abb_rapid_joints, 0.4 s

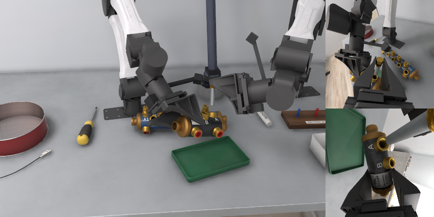R joints 9 -29 145 10 76 70, 360 -172 137, 74 36 -57, 43 40 81, 53. L joints 39 34 70 63 23 72, 288 -102 218, -50 -77 -39, -60 63 -49, 19. Camera 999 -387 636, -82 17 -55, 20 98 0
T_ROB_R: MoveAbsJ [8.7,-29.1,144.9,9.9,75.9,70.2], vmax, fine, tool0;
T_ROB_R: g_MoveTo 52.6;
T_ROB_L: MoveAbsJ [38.5,33.9,70.4,63.1,23.3,71.6], vmax, fine, tool0;
T_ROB_L: g_MoveTo 18.9;

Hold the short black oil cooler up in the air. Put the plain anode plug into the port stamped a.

T_ROB_R: MoveAbsJ [8.7,-29.4,145.2,9.7,75.8,70.4], vmax, fine, tool0;
T_ROB_R: g_MoveTo 42.4;
T_ROB_L: MoveAbsJ [38.4,34.4,70.1,62.7,23.3,71.1], vmax, fine, tool0;
T_ROB_L: g_MoveTo 8.9;
